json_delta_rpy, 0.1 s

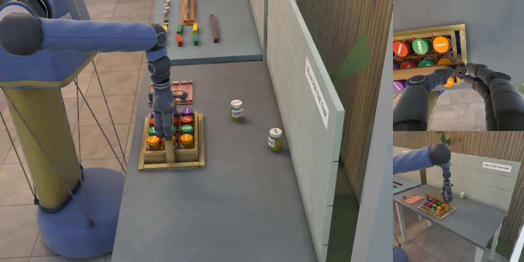R 655 -357 158, 0 1 -100, 11 -99 -1, 24, tips 0 -23 177, 15 24 179, -15 23 178. Base. Camera 1214 -1734 1185, -25 78 -58, 96 27 -6

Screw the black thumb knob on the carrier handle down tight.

{"arm": {"position": {"x": 0.1, "y": -0.1, "z": 0.5}, "rotation": {"roll": 0.0, "pitch": 0.0, "yaw": 0.2}, "grip": 0.05}}
